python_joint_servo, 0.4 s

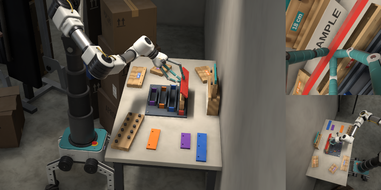R joints 58 45 -95 116 9 -71 -91, 636 -136 152, 72 -1 -69, -69 -1 -72, 4, tips 0 -15 198, 5 3 199, -4 2 199. Torso joints 521. Base. Camera 669 -2069 1381, -10 82 -57, 99 13 0
arm.servo_j([1.017, 0.794, -1.650, 2.031, 0.156, -1.244, -1.580])
arm.gripper.move(0.004)
arm.move_thumb(0.000, -0.015, 0.198)
arm.move_index(0.005, 0.003, 0.199)
arm.move_middle(-0.004, 0.002, 0.199)
torso.move(0.521)
base.move(0.000, 0.000, 0.000)

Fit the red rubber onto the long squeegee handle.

arm.servo_j([1.195, 0.591, -1.443, 1.776, 0.968, -1.538, -1.989])
arm.gripper.move(0.002)
arm.move_thumb(0.000, -0.007, 0.196)
arm.move_index(-0.006, -0.003, 0.194)
arm.move_middle(0.007, -0.004, 0.194)
